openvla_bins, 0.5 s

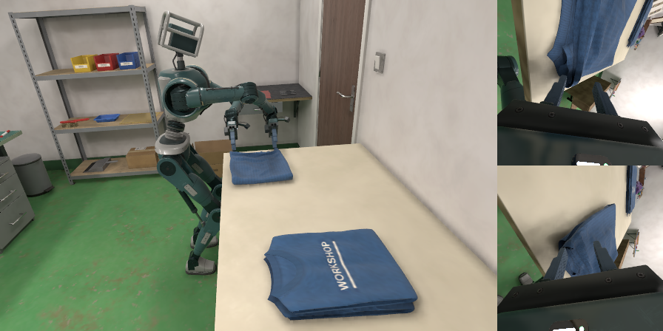R 140 -120 1607, 7 87 -48, -2 -48 -87, 50. L -80 -104 1597, 7 87 -48, -4 -48 -87, 50. Base. Camera 1467, -6 -90 -44

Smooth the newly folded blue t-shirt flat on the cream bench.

128 124 127 128 128 128 115 128 124 127 128 128 128 116 128 128 128
